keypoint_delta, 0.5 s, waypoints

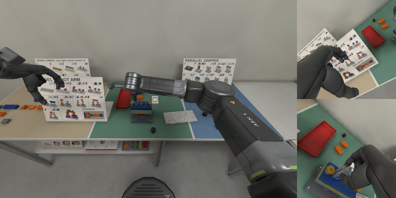R -75 448 455, 2 100 2, -2 -2 100, 5, tips 17 33 124, 17 61 125, 7 45 63, -10 43 56, -22 42 50. L -356 259 293, 0 100 0, 0 0 -100, 76, tips 15 -1 124, 24 -92 125, 6 -92 125, -10 -40 66, -22 -39 59. Base. Head 0 45. Camera 1474, 0 71 71, 100 0 0

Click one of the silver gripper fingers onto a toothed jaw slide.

R501512499500500504500501493t503526489i503473488m500500500r500500500l500500500 L500500500500500495500500504t500501500i500499500m500500500r500500499l500500500 B500501500 E500500
